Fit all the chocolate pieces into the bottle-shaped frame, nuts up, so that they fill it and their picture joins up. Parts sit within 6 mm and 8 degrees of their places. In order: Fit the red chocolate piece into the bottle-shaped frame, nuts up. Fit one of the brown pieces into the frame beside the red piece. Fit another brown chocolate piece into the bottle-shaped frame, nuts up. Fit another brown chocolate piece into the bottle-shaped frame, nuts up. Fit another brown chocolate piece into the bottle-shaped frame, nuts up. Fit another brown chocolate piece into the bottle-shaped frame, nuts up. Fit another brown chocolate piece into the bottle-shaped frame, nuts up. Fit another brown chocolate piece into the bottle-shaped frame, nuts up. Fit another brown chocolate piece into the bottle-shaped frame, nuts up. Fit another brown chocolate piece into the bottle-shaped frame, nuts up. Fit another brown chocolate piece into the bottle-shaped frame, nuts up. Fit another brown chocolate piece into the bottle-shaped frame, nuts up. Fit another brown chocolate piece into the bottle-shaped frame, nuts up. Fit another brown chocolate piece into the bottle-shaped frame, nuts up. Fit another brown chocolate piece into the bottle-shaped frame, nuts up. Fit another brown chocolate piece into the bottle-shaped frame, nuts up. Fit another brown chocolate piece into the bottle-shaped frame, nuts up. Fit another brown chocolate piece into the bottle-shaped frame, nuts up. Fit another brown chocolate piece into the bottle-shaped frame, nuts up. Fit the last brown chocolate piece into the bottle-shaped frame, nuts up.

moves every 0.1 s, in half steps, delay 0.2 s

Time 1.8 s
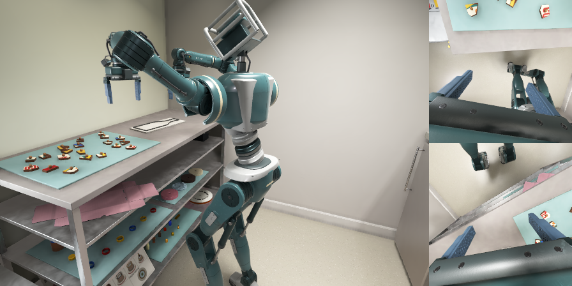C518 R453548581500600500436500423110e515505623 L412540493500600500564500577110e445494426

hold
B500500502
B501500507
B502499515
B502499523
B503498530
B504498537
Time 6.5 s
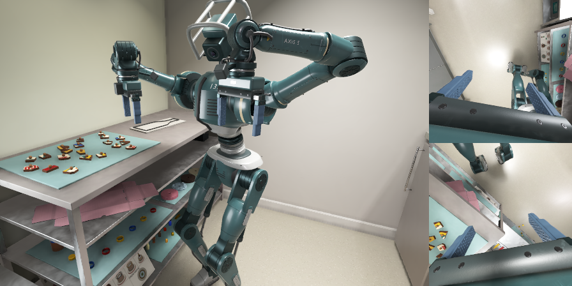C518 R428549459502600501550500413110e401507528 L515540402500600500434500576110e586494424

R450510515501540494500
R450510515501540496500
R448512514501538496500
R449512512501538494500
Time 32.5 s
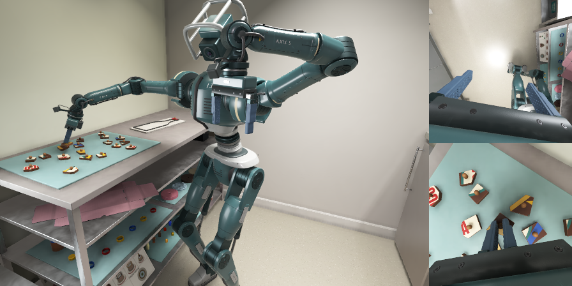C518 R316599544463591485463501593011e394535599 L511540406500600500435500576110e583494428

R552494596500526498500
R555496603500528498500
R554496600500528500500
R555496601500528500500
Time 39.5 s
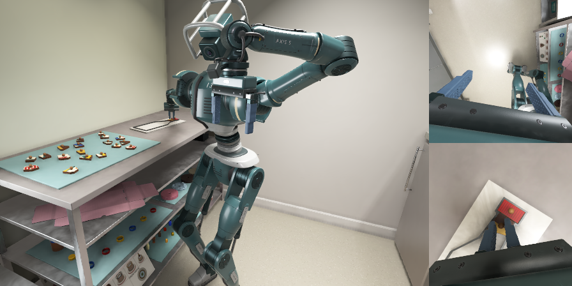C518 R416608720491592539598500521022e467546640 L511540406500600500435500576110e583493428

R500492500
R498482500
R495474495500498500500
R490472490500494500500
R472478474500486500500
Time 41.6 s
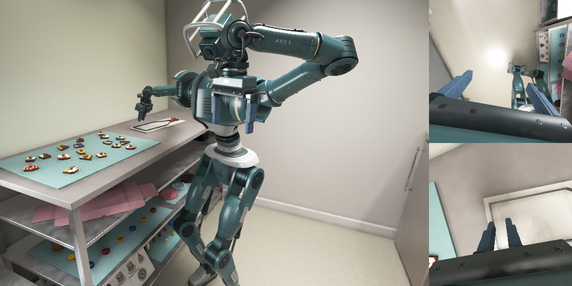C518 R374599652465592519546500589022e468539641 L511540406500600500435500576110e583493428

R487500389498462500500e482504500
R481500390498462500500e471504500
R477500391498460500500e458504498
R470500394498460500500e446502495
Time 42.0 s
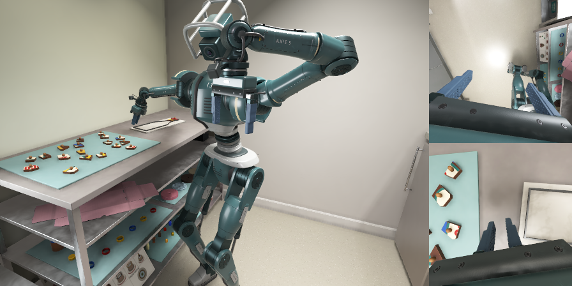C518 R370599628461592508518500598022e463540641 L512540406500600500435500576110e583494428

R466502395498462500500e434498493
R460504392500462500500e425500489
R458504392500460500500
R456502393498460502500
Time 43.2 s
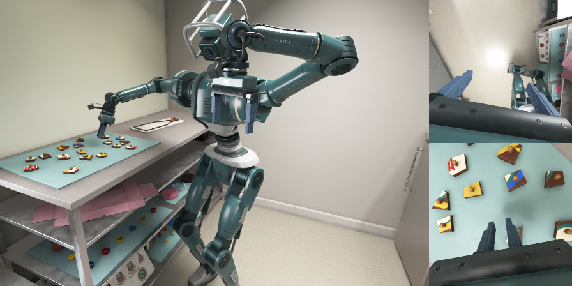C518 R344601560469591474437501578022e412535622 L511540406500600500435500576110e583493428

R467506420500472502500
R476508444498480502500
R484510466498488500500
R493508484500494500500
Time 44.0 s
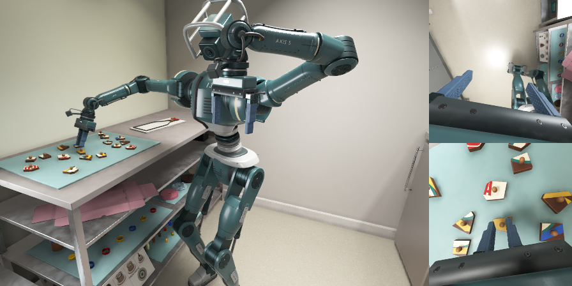C518 R334604538478591466418501557022e399534607 L511540406500600500435500576110e583493428

R500510500
R500520500
R500526502
R500526502
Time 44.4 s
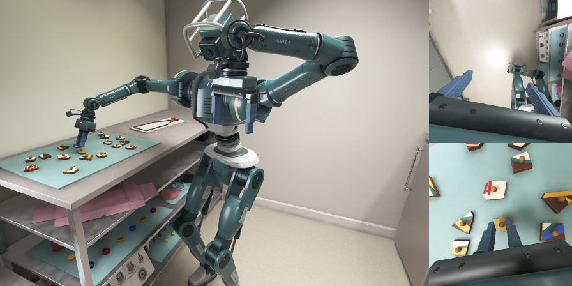C518 R334606538477591466418501557022e398534607 L512540406500600500435500576110e583493428

R500520500
R500512500
hold
hold
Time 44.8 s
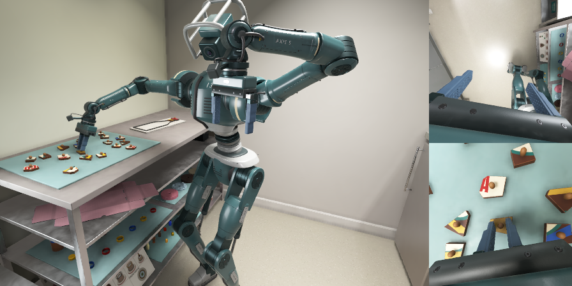C518 R334610538477591466418501557022e398535606 L511540406500600500435500576110e583493428

R500500498500500500488
hold
hold
hold
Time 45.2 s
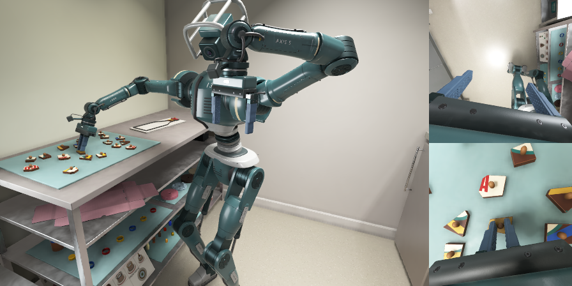C518 R334610538477591466418501558012e398535606 L511540406500600500435500576110e583493428

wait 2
R500482502
R500462502
R503450507500504500500
R507450516500508500500
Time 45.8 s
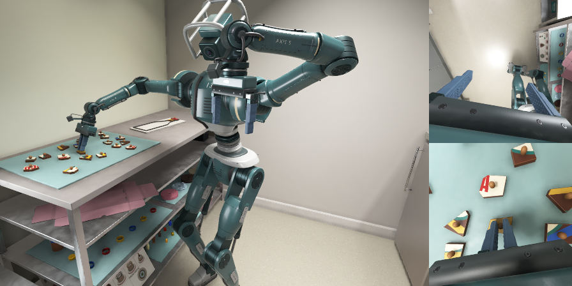C518 R334608538477591466418501557011e398535607 L511540406500600500435500576110e583493428

R514462533500514500500
R522476551500522500500
R531490571500532500500
R533494582500536500500
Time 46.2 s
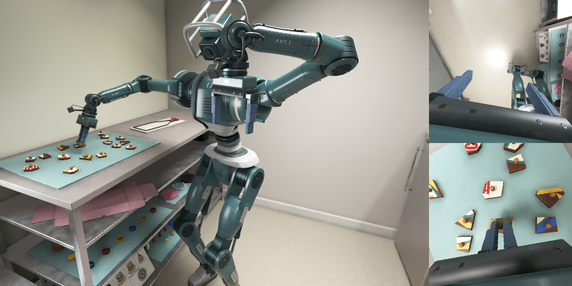C518 R336599543475591468423501564011e404534614 L511540406500600500435500576110e583493428

R536496587500538498500
R538496585500538498500e567516554
R538496585502538500500e570520550
R538496587502540500500e569522544
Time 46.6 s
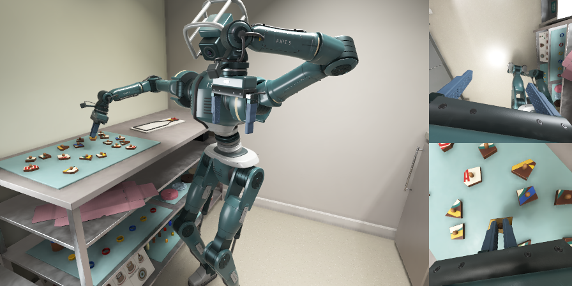C518 R344597561468592476443501582011e417536626 L511540406500600500435500576110e583494428

R536496587500540500500
R538500587500538498500
R538498585500538498500
R538498587500538500500
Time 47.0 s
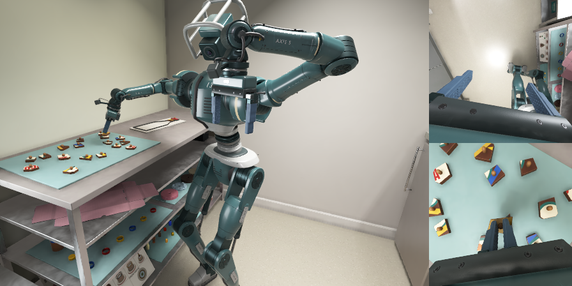C518 R352596579462591487469501595011e432539635 L511540406500600500435500576110e583493428

R536496587500538500500e567508521
R536498587502538500500e566514517
R534498584502538500500
R536498587500538498500
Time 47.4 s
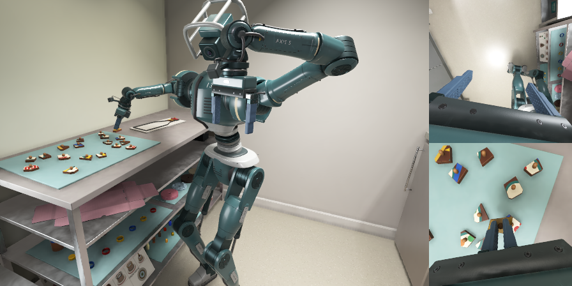C518 R360596597460592498497501600011e447541639 L512540406500600500435500576110e583494428

R534498586500538498500e552504506
R534500586500540500500
R530500583500540500500
R528500585502538500500
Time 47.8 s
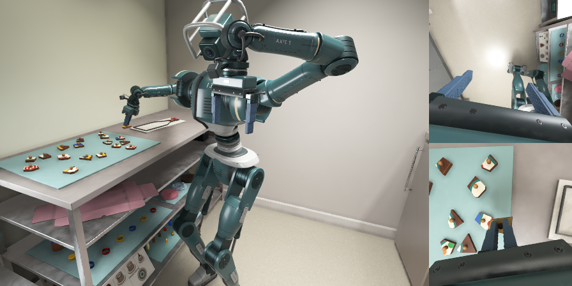C518 R368595615461592509525500597011e459542641 L512540406500600500435500576110e583493428

R524500586502538500500e531506500
R520502585500538500500
R518502585500538500500
R517500587500538500500
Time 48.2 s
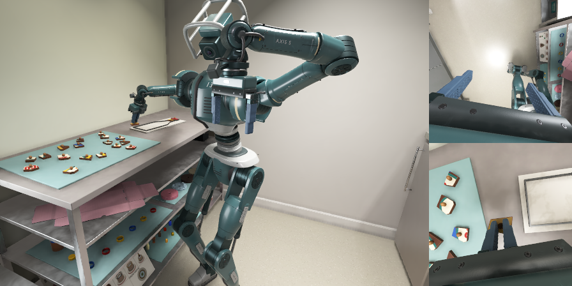C518 R374596634466592521552500586011e466543641 L512540406500600500435500576110e583493428

R517500589500538500500e508502500
R517502589500538500500e498504500
R519502589502538500500e498504500
R524502593502540500500e498502500
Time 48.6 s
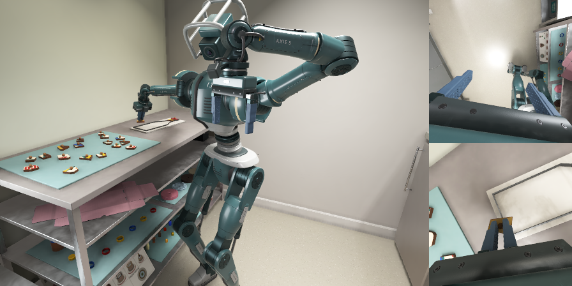C518 R378596652473592529574501568011e468543641 L512540406500600500435500576110e583494428

R528502593500540500500e498502500
R532504594500538500500e494500501
R537504591502538500500e494500501
R545502591502538500500e496498501
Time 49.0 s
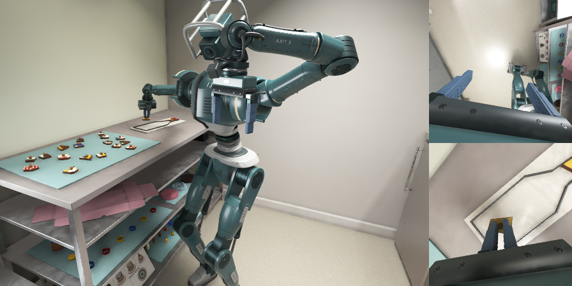C518 R384597672482592535590501544011e467543641 L511540406500600500435500576110e583494428

R554502588500538500500
R563504584500538500500e502502500
R570504579502538500500e508502500
R571504573502538500500e504502501
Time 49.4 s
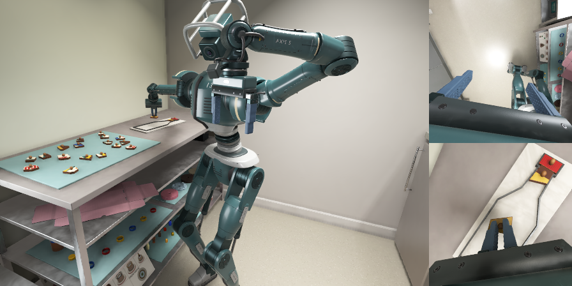C518 R394597691493592539599501517011e467543641 L511540406500600500435500576110e583493428

R562502565500534498500e496502499
R546504554500528500500
R528508536502520500500
R516516522502512500500
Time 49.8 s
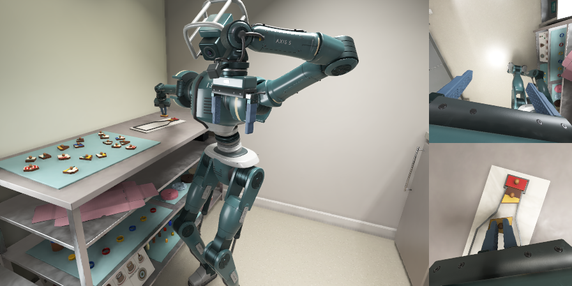C518 R408598706504592539600500490011e467544641 L512540406500600500435500576110e583494428

R506526509
R501534504
R500526500
R498512500
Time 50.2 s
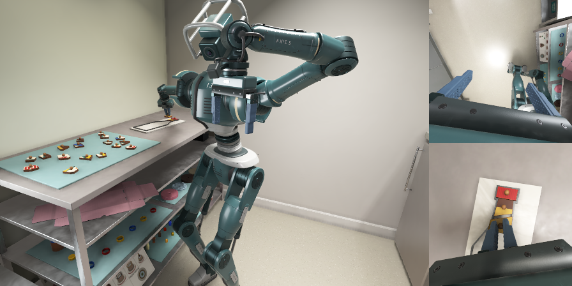C518 R411603710506592539598501483011e465545640 L512540406500600500435500576110e583494428

hold
R500500500
hold
hold
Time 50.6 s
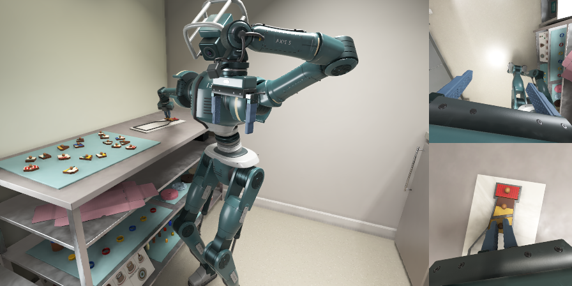C518 R411605711506592540599501483011e465546640 L511540406500600500435500576110e583494428

R500502500
R498504498498502498500
R498508498
R498510500
R502512500
R502510500
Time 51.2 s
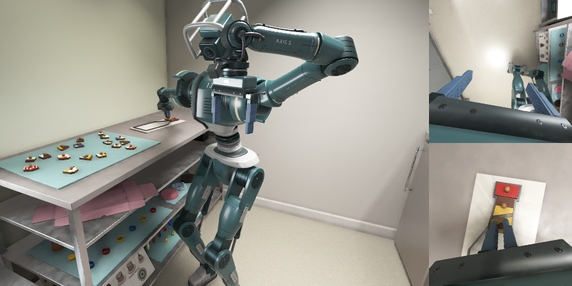C518 R411606710507592539598500482011e464547640 L511540406500600500435500576110e583494428

R502510502
R503508505
R503506507
R505504507
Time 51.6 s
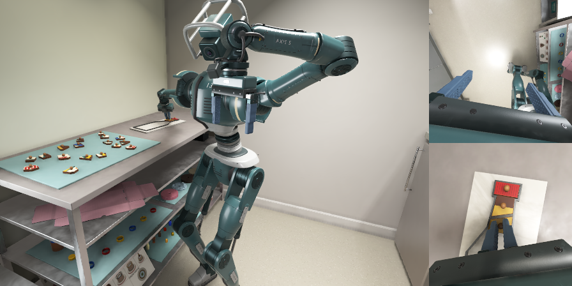C518 R411609711508592539598500482011e463548640 L511540406500600500435500576110e583494428

R502504502
R500502500
hold
hold
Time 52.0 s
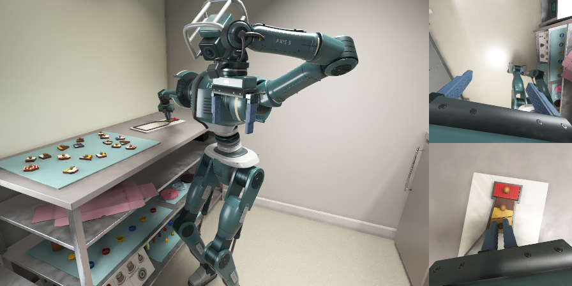C518 R412610712507592539598500482011e463548640 L511540406500600500435500576110e583494428

R500500500500500500511
hold
hold
hold
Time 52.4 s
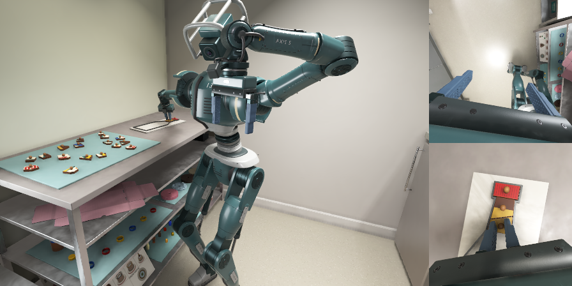C518 R412610712507592539598500482022e463548640 L511540406500600500435500576110e583494428

R500494500
R500484500
R498474498
R493468493500498500500
R484470478500492500500
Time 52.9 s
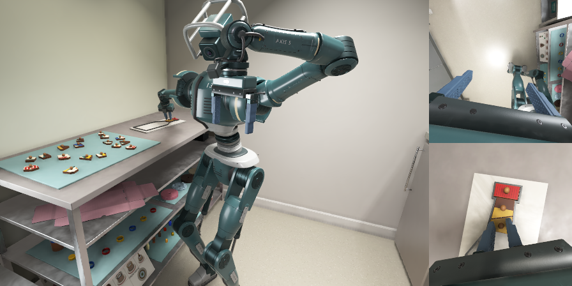C518 R412607712508592539598500482022e463546640 L511540406500600500435500576110e583494428

R467478459500484500500e514496501
R452486442500478500500e515502499
R439492425500472500500e508502500
R433494417500470500500e504498499
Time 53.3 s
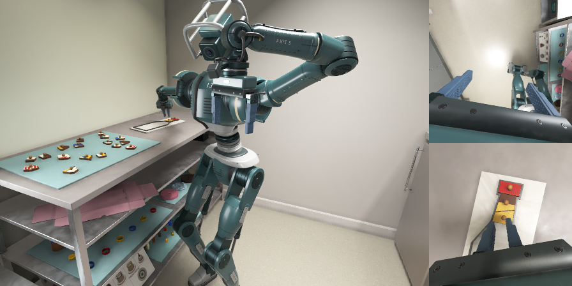C518 R407602705504592540600500490022e466545640 L512540406500600500435500576110e583493428

R430494413500468500500e492500500
R430496413500468500500
R431496415498468500500
R431496415498468500500
